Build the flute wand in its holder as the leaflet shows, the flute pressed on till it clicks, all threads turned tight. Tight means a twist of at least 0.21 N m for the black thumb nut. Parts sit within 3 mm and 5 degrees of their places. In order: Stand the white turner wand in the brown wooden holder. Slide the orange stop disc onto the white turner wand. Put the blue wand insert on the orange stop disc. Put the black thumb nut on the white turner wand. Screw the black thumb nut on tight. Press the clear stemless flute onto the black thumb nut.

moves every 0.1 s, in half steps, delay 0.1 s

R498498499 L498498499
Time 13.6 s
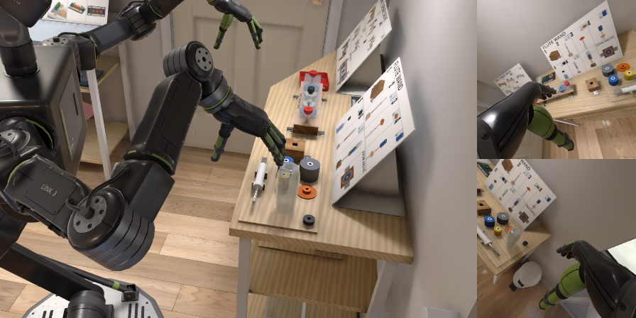C535 R506627434500600501599500513096t515488623i521606624m504606625r487607622l472604602e461609364 L502625567501600500401501487096t515512623i521394624m504394625r487393622l472396602e426623596

B500501496
B501504486
B502508472
B503512458
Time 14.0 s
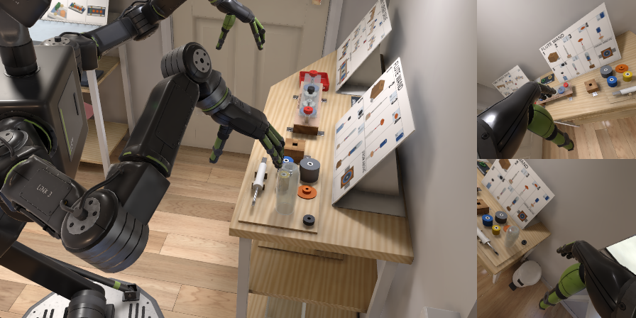C535 R505627431499600501600500509096t515488623i521606624m504606625r487607622l472604602e456609362 L506625564501600500400501491096t515512623i521394624m504394625r487393622l472396602e431623596

B503515446
B504518436
B505520430
B505521426
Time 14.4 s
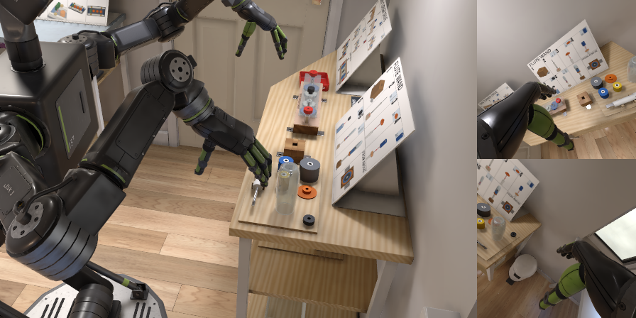C535 R497627418500600501600500491096t515488623i521606624m504606625r487607622l472604602e437609359 L522625548500600500400500509096t515512623i521394624m504394625r487393622l472396602e455623593

B505521425
B505520427
B505518433
B504516441
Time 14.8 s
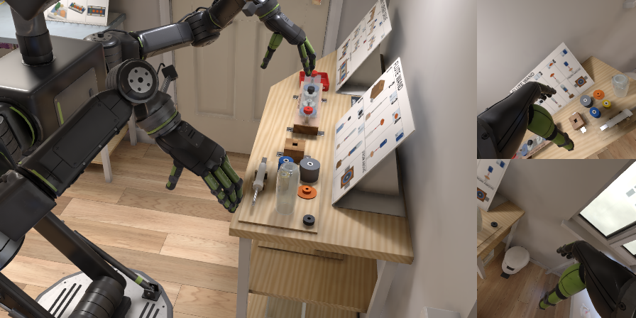C535 R486627405500600501596500472096t515488623i521606624m504606625r487607622l472604602e418609359 L536626529500600500404500528096t515512623i521394624m504394625r487393622l472396602e475623587

B503514451
R496498499 L496496499 B502511463
B502506478
B501502492
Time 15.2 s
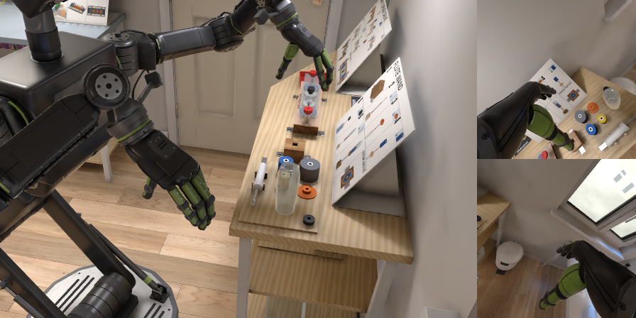C535 R477627398500600501591500459096t515488623i521606624m504606625r487607622l472604602e400609362 L543626513500600500409500541096t515512623i521394624m504394625r487393622l472396602e494623577

hold
hold
hold
hold
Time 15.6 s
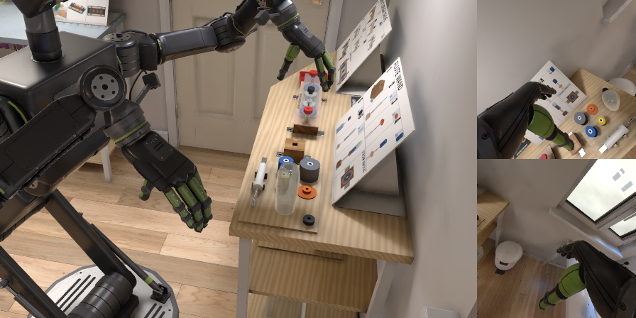C535 R477627397500600501591500459096t515488623i521606624m504606625r487607622l472604602e400609362 L543625512500600500409500541096t515512623i521394624m504394625r487393622l472396602e494623577

hold
hold
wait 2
Lr500503501
Li501500500m501500500r500525500l501510505
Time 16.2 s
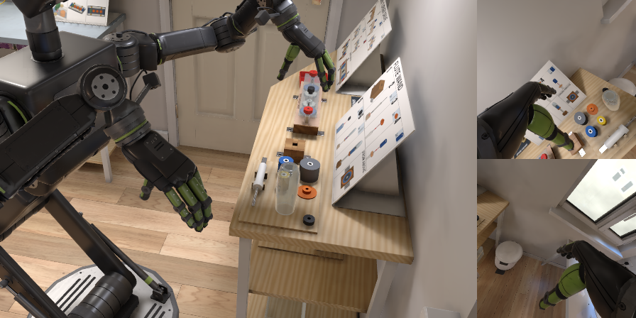C535 R477627398500600501591500459096t515488623i521606624m504606625r487607622l472604602e400609362 L543625513500600500409500541096t515512623i521394624m504394625r487394622l472396602e494623577

Li502500500m502500500r501555484l504540505
Li502500500r502558458l507562483
Lr502536446l506551456
Lr501512463l503523457
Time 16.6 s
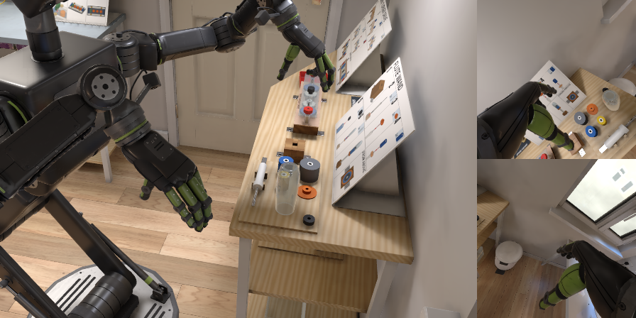C535 R477627398500600501591500459096t515488623i521606624m504606625r487607622l472604602e400609362 L543625513500600500409500541096t515512623i523395624m506394625r489459582l478459586e494623577

Lr501501486l500501477
Lr500500497l500499494
L496502499t500494501i500509501m500507500l500499496
L487518497500498497500t500488501i500515501m500512500r500500499
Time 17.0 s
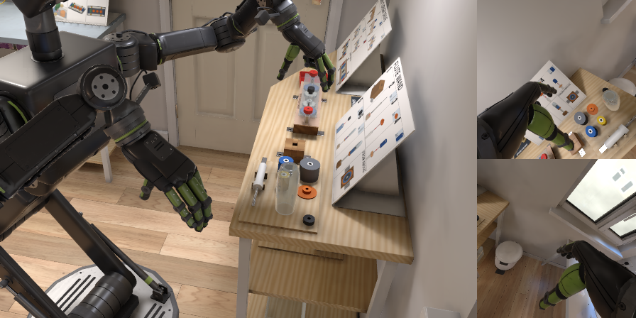C535 R477627398500600501591500459096t515488623i521606624m504606625r487607622l472604602e400609362 L543626512500600500409500541096t515511623i523397625m506396625r490460567l478461562e494623577

L477540494499494494500t500486501i501514500m500512500
L465564492496490492500t500487500i501511500m500512500
L459580490495488491500t500487500i500512500m500512500
L455588489498488490500t500487500i500513500m500512500
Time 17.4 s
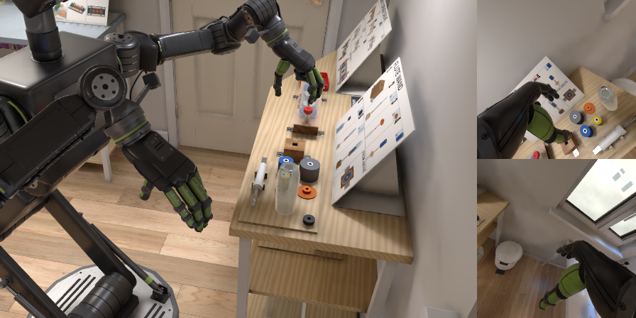C535 R477627398500600501591501459096t515488623i521606624m504606625r487607622l472604602e400609362 L537639511506600498407506535064t515493624i524415625m506412625r490460566l478461560e490629584

L453590488498488490500t500488500i500512500m500512500
L452590486496488489500t500490500i500505500m500512500
L453590485496488489500t500491500i500505500m500507500
L455588486498488490500t500498500i500504500m500505500
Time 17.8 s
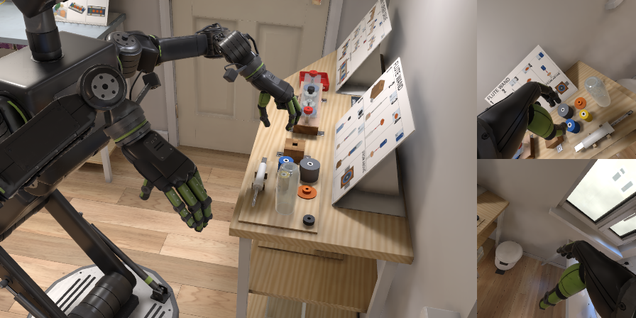C535 R477627398500600501591500459096t515488623i521606624m504606625r487607622l472604602e400609362 L528659507515599497405515526038t515480624i524426625m506427625r490460566l478461560e485635589

L456588487496488492500t500497500m500503500e493530499
L460590488496490492500t500497499m500503499r500500499l501500499
L468586492498492493500t501490498i499504499m500505498r500500497l501500497
L483570496t500498500i500502500m500501500r500500499l501500500
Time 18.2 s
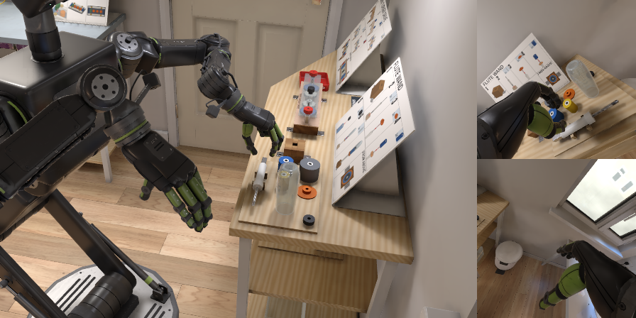C535 R477627398500600501591501459096t515488623i521606624m504606625r487607622l472604602e401609362 L520678505521598496404521519029t515475624i524431625m506431624r490460565l479461559e483643588

L493552499t500502501i500499500m501499501r500500501l500500501
L497526500
hold
L499498502
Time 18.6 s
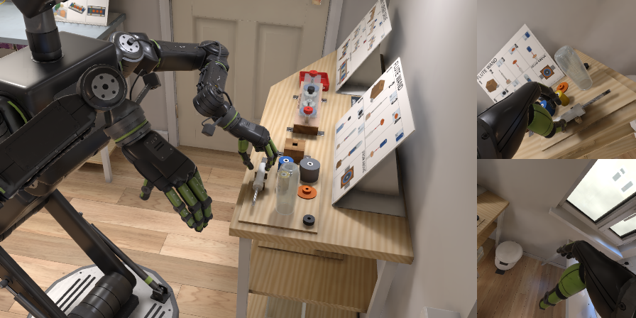C535 R477627398500600501591500459096t515488623i521606624m504606625r487607622l472604602e401609362 L519685505521598496404521518031t515476625i524430625m507430625r490460566l479461560e482646588

hold
L499502502500498500500
L502516501
L502530501500498497500
L500536500
L497534500
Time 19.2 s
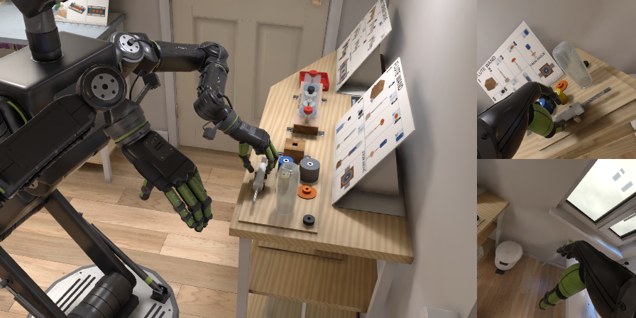C535 R477627398500600501591500459096t515488623i521606624m504606625r487607622l472604602e401609362 L520690505522598497404522517031t515476625i524430625m507430625r490460566l479461560e481648588

L499520502
hold
L497498500
hold
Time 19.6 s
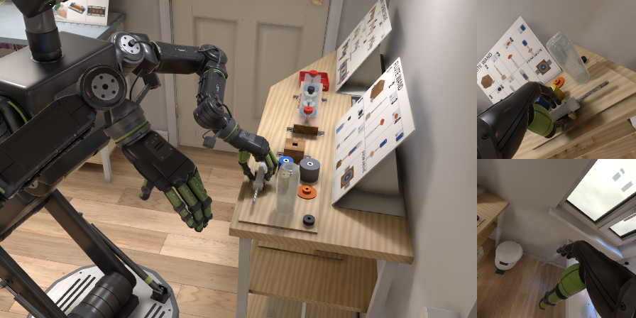C535 R477627398500600501591500459096t515488623i521606624m504606625r487607622l472604602e401609362 L520694505522597497404522517031t515476625i524430625m507430625r490460566l479461560e481649588

Lt500494500i500504500m500505500
hold
Lt500494500i500504500m500505500
Lt500495500i500504500m500505500
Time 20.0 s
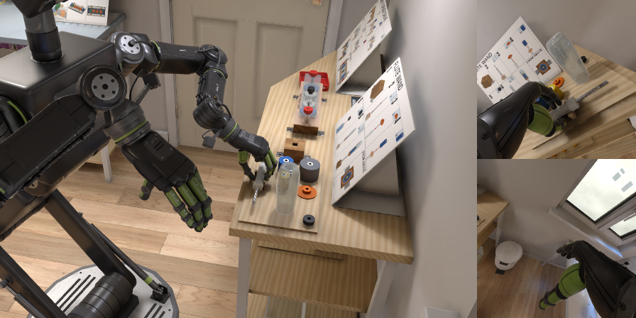C535 R477627398500600501591500459096t515488623i521606624m504606625r487607622l472604602e401609362 L520694505522597497404522517024t515472625i524433625m507433625r490460566l479461560e481649588

Lt500496500i500504500m499500500
Lt499500500i500505500
Lt500495498i500502499m500504498
Lt501486495i499505498m500508497r500499498l500500498
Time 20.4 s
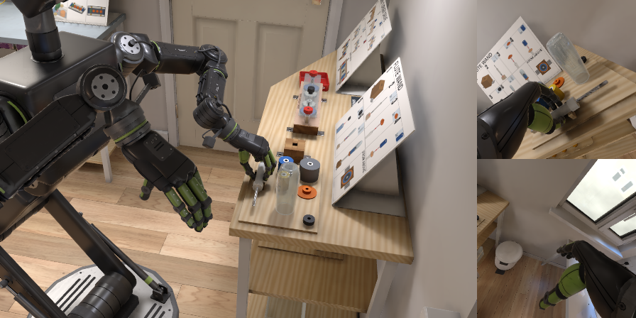C535 R477627398500600501591500459096t515488623i521606624m504606625r487607622l472604602e401609362 L520694505522597497404522517019t515469625i524436626m506435626r490460566l479461560e481649588

Lt502478492i498509497m500511496r500500497l501500497
Lt502477492i498510497m499511496r500500497
L500492500t502479493r500500497l501499497
L500470500m499511496r500500497
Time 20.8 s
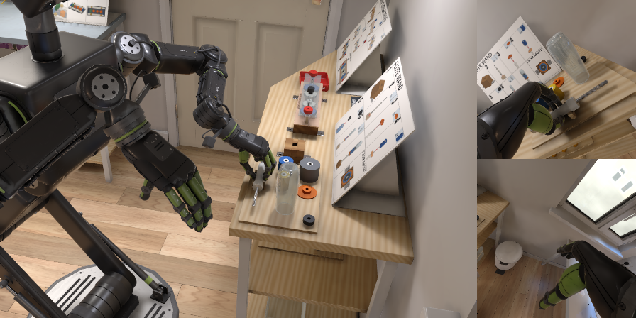C535 R477627398500600501591500459096t515488623i521606624m504606625r487607622l472604602e401609362 L520694505522597497404522517015t515467624i523436625m506436625r490460563l479461557e481649588

L502448504496500499500r500500497l500500498
L512436520482496490500t502479492r500500497l500500498
L524436537467492481500
L532448552456490472500r500499497l500499498
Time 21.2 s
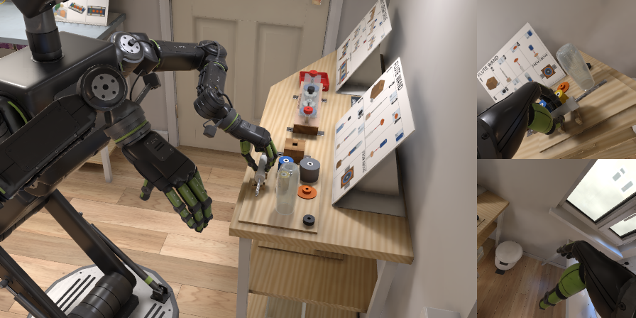C535 R477628397500600501591501459096t515488623i521606624m504606625r487607622l472604602e401609362 L522683507527596489405528513015t515467624i523436625m506437625r490460559l479460554e477642595

L535464555450488469500
L534474553450484469500
L533478548453478469500m500511495r500499499l500499498
L528480541457472470500
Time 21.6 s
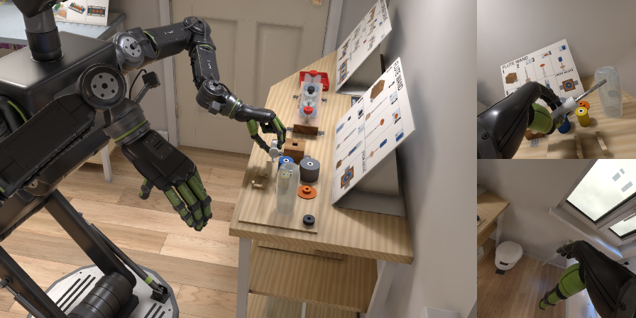C535 R477627398500600501591500459096t515488623i521606624m504606625r487607622l472604602e401609362 L531675518549578462414549490015t515467624i523436625m506437625r490459557l478459552e465631605

L525482536459466471500
L523482532460460473500r499499499
L520484526463456475500e527558470
L518486522465454479500
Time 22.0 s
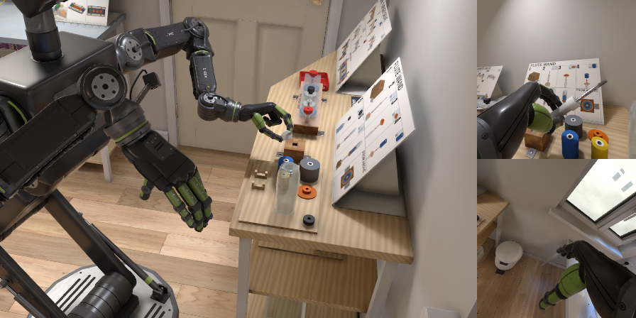C535 R477627398500600501591500459096t515488623i521606624m504606625r487607622l472604602e401609362 L537671525574553458433557453015t515467624i523436625m506437625r490458556l478458551e468639602

L518486520467452481500
L516488518467450481500
L517486517468452479500
L519486515468452479500e511590436
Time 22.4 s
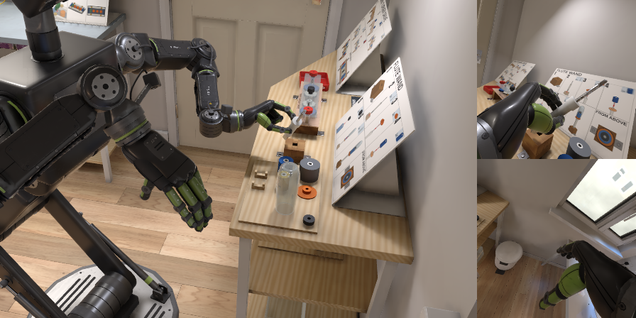C535 R477627398500600501591500459096t515488623i521606624m504606625r487607622l472604602e401609362 L541668530590534473459550424015t515467624i523436625m506437625r490458556l478458551e472651595

L519486515468452482500e497602428
L519490518468452482500e491600420
L517492517471456482500e490586417
L511512512479470488500e484566435
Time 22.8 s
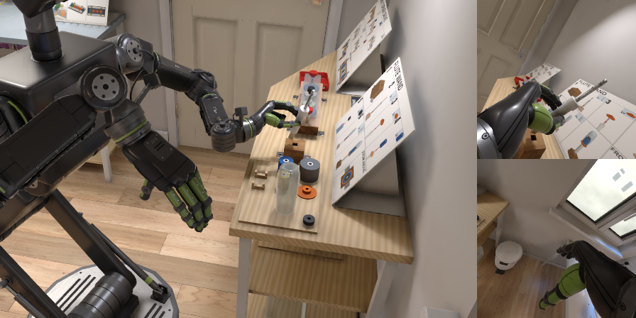C535 R477627398500600501591500459096t515488623i521606624m504606625r487607622l472604602e401609362 L547665535599515504500530405015t515467624i523436625m506437625r490458556l478458551e472675576

L503528505489484494500e479546459
L499520504e485524480
L499504502498498499500e495506493
hold
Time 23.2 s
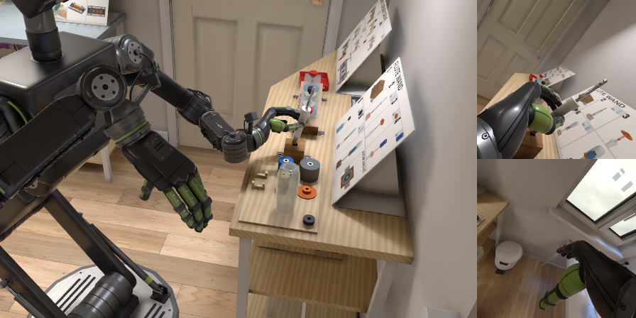C535 R477627398500600501591500459096t515488623i521606624m504606625r487607622l472604602e400609362 L548669537598512514511523403015t515467624i523436625m506437625r490458556l478458551e469681571

hold
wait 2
L497496500
L497494500
hold
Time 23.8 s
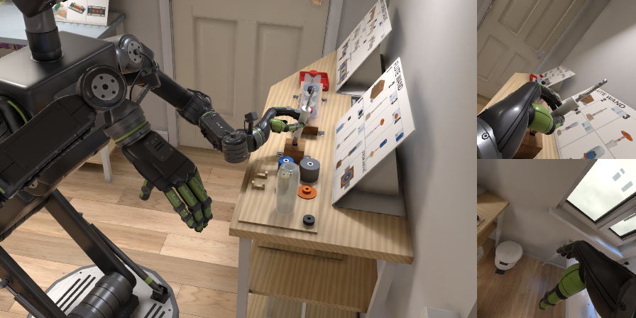C535 R477627398500600501591501459096t515488623i521606624m504606625r487607622l472604602e400609362 L548669537598512514511523403015t515467624i523436625m506437625r490458556l478458551e469680571

hold
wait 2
L499500502503500500500e494508498
L500502500504500501500e489512494
L498504499t502480493m499512495r500499500e489512494
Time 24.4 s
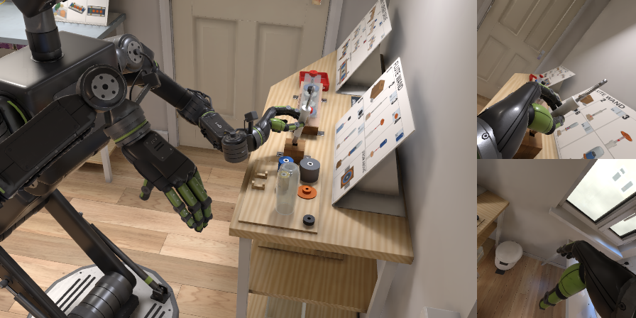C535 R477628398500600501591501459096t515488623i521606624m504606625r487607622l472604602e400609362 L548669537598512514511524404015t515467624i523436625m506437625r490458556l478458551e468682570

L500502500503502500500e489510494
L500502500504502501500e488510495
L499502502e489510494
L498502499e489512491
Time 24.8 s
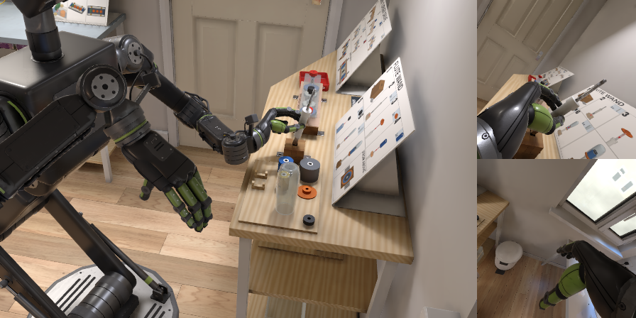C535 R477627398500600501591500459096t515488623i521606624m504606625r487607622l472604602e400609362 L549670537598512514510527404015t515467624i523436625m506437625r490457556l478458551e466684569

L500500497e492512488
L500500497e493512486
L501502496e491512485
L501500496e491512485
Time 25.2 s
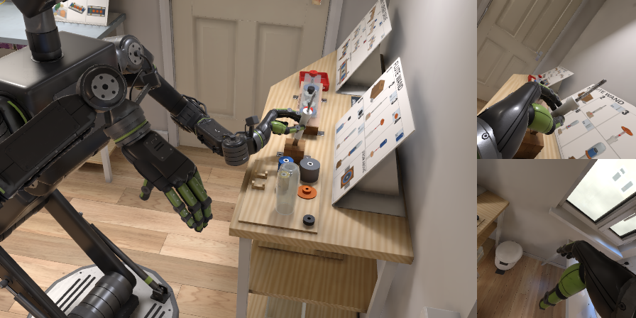C535 R477628398500600501591501459096t515488623i521606624m504606625r487607622l472604602e400609362 L549670536598512514510527404015t515467624i523436625m505437625r490457556l478458551e465686567

L498500499498500499500e489512488
L495502506495500496500e485512493
L492502509491500492500e481512495
L492504509488500493500e479514494
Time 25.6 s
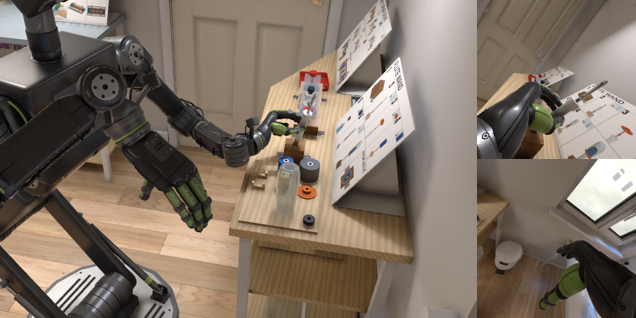C535 R477627398500600501591501459096t515488623i521606624m504606625r487607622l472604602e401609362 L549671536598512514511525404015t515467624i523436625m506437625r490457556l478458551e462688565

L492502509488500493500e479514491
L492502509491500492500e481514492
Le488508495
hold
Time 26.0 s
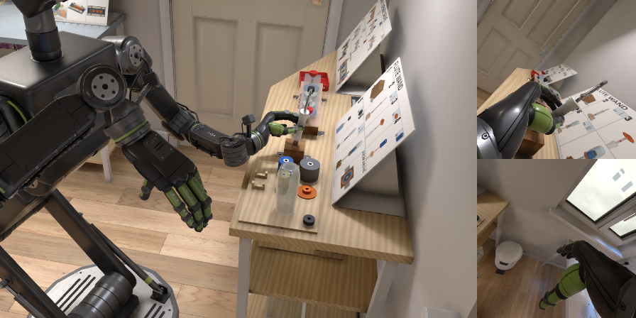C535 R477628398500600501591501459096t515488623i521606624m504606625r487607622l472604602e401609362 L547672538599507513512517402015t515467624i523436625m506437625r490457556l478458551e457692563

hold
hold
L497496500498500499500
L496496502496500499500e492506491
L495498506493500496500e485510487
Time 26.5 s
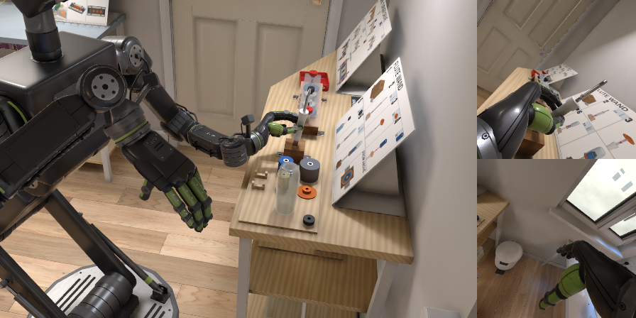C535 R477627398500600501591500459096t515488623i521606624m504606625r487607622l472604602e401609362 L547672538599507513512516402015t515467624i523436625m505437625r490457556l478458551e457692563

L494498508491500492500e483512489
L494498508489500491500e485510493
L492500509488500493500
L492500509488500493500
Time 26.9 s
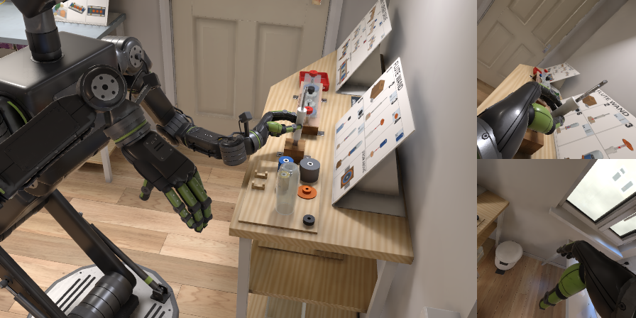C535 R477627398500600501591501459096t515488623i521606624m504606625r487607622l472604602e401609362 L546672540599503513512508401015t515467624i523436625m506437625r490457556l478458551e453694561

L494502508491500495500
L496506505495500496500
L499508502
L499508502
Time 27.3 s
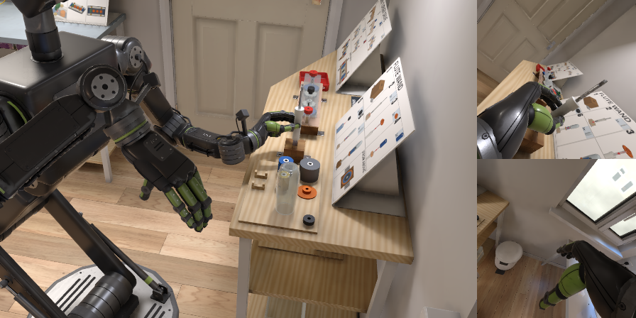C535 R477627398500600501591500459096t515488623i521606624m504606625r487607622l472604602e401609362 L546673541599500512512503401015t515467624i523436625m505437625r490457556l478458551e452694562

L497508500
L497510500
L497510500
L499506502
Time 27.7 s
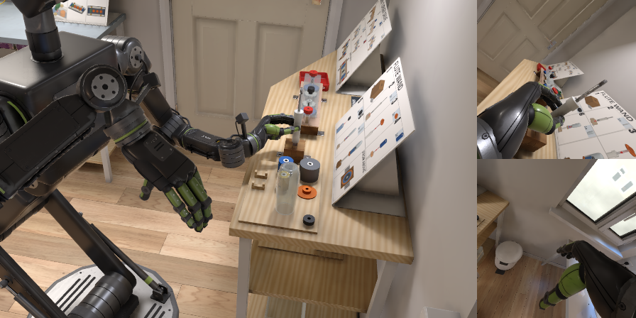C535 R477627398500600501591500459096t515488623i521606624m504606625r487607622l472604602e401609362 L546675541599500512512503401015t515467624i523436625m505437625r490457556l478458551e451695561

Lt501480493
hold
hold
L498500499499498502500t501486496i500507498m500508497
Lt500496499i500502499m500503499
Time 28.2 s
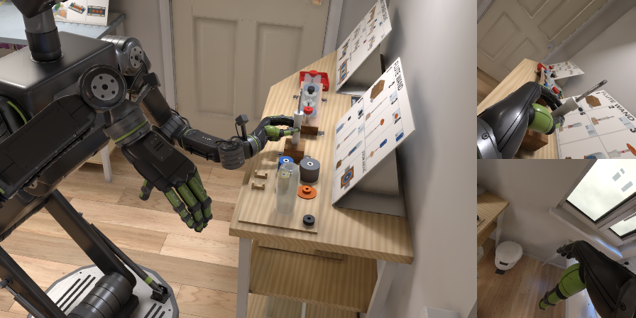C535 R477627397500600501591500459096t515488623i521606624m504606625r487607622l472604602e401609362 L546676541599500513513503401015t515467624i523436625m506437625r490457556l478458551e451695561

L499498502500498500500t500501500i500499500m500499500
L496498502t500503500i499496500m500497500
L476492498t500506500i499495500m500495500e481508495
L455486495502502501500t500510500i500492500m500492500r500500503l500501501e460514495
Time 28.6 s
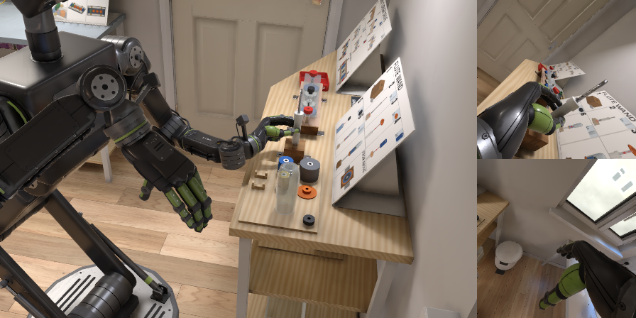C535 R477627397500600501591501459096t515488623i521606624m504606625r487607622l472604602e401609362 L546676541599500514514503401020t515469624i523434625m506435625r490457556l478458551e451695560

L445484486511514506500t500507500i501496500m500495500r500503506l501502505e452506520
L449486477523526513500r500501504l500501504
L469492472532536518500r500502506l501501506
L487498471536540519500r500501505
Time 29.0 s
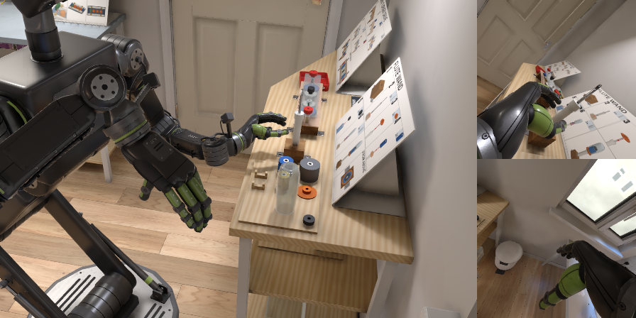C535 R477627397500600501591500459096t515488623i521606624m504606625r487607622l472604602e401609362 L535674537600505504503511401034t515478624i524428625m506428625r490459561l478460554e442696565

L497500472538540520500r500501503l501501504
L500500469536540522500r500500502
L501500467536540522500e521450569
L500500469536540522500e530442568
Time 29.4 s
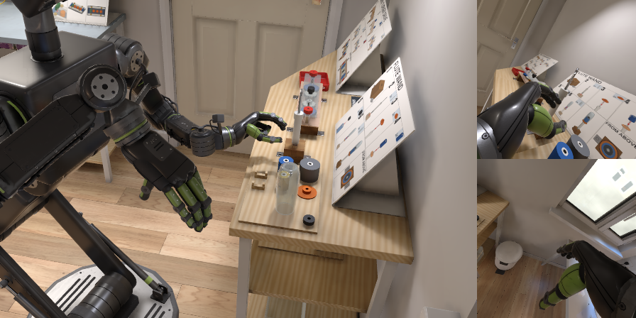C535 R477627398500600501591500459096t515488623i521606624m504606625r487607622l472604602e401609362 L534675528594526476468538413034t515478624i524428625m506428625r490460566l479461559e443686583

L503500468536542522500
L505500468536542522500
L511498468539540522500
L514498467536540522500
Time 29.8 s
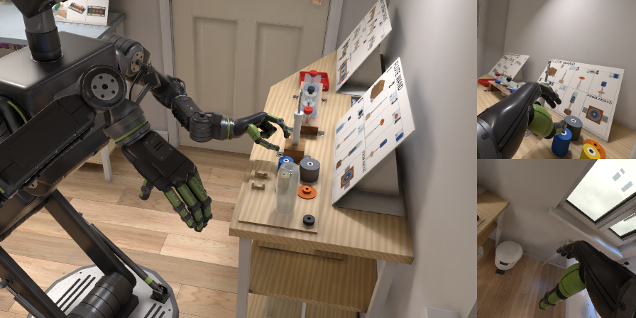C535 R477627398500600501591500459096t515488623i521606624m504606625r487607622l472604602e401609362 L534676522580546462441549436034t515478624i524429625m506428625r490460566l479461560e448676592

L515498466536540522500e557418534
L517498467536540522500
L521500468538540523500
L524500465538540523500
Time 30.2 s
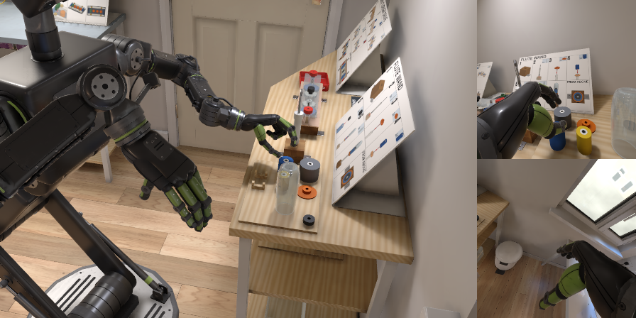C535 R477627398500600501591500459096t515488623i521606624m504606625r487607622l472604602e401609362 L538678513555572458417550477034t515478624i524429625m506428625r490460566l479461560e463657599

L528498466536540522500
L528500466536542522500
L531500466536542522500
L532500464536540522500
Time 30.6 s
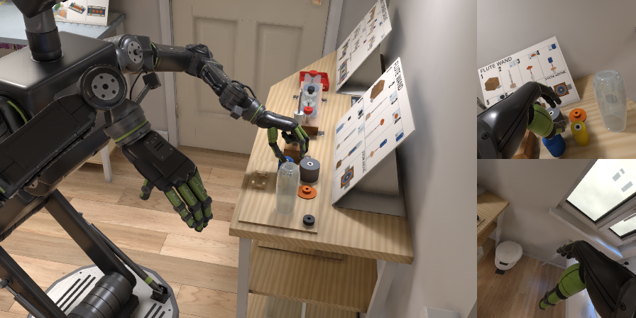C535 R477627398500600501591500459096t515488623i521606624m504606625r487607622l472604602e401609362 L543679506530590468408536516034t515478624i524429625m506428625r490460566l479461560e474651594

L532500461536540522500
L530502460536542522500
L529512462536540522500
L526522465533538519500
